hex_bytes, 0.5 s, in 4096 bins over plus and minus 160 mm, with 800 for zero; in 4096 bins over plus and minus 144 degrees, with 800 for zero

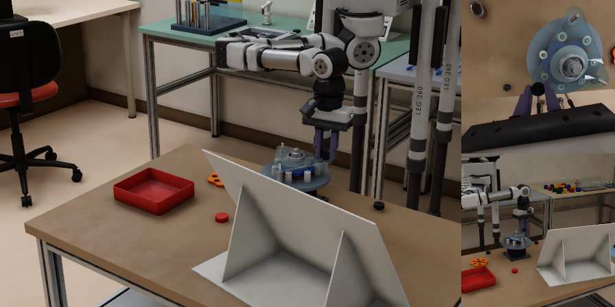R 220 672 1524, 0 100 0, -88 0 48, 24. Base. Camera 1591, -1 40 92, 100 1 0

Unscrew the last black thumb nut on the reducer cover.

7FC8027EE8017FF5D5FFF800800800
